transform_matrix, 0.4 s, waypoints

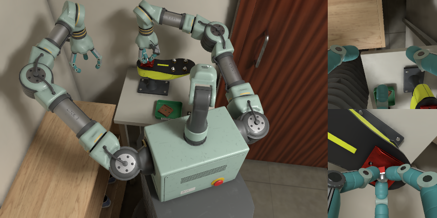R 555 2 191, 0 0 -100, 36 93 0, 10, tips 0 -12 144, 11 7 144, -12 6 144. L 544 261 243, 0 -1 -100, 100 -1 0, 70, tips 0 43 146, 37 -21 147, -37 -21 147. Base. Camera -370 238 1069, 57 -20 -79, -31 -95 1
right matrix: -0.933 0.359 0.000 0.555 0.359 0.933 0.001 0.002 0.000 0.001 -1.000 0.191; gripper: 0.010; thumb: 0.000 -0.012 0.144; index: 0.011 0.007 0.144; middle: -0.012 0.006 0.144
left matrix: 0.009 1.000 -0.001 0.544 1.000 -0.009 -0.008 0.261 -0.008 -0.001 -1.000 0.243; gripper: 0.070; thumb: 0.000 0.043 0.146; index: 0.037 -0.021 0.147; middle: -0.037 -0.021 0.147
base: 0.000 0.000 0.000

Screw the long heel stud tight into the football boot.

right matrix: -0.763 0.647 -0.002 0.555 0.647 0.763 -0.001 0.002 0.001 -0.002 -1.000 0.189; gripper: 0.012; thumb: 0.000 0.007 0.132; index: -0.014 -0.011 0.123; middle: 0.017 -0.005 0.123
left matrix: 0.009 1.000 -0.002 0.544 1.000 -0.009 -0.008 0.261 -0.008 -0.001 -1.000 0.243; index: 0.038 -0.022 0.147
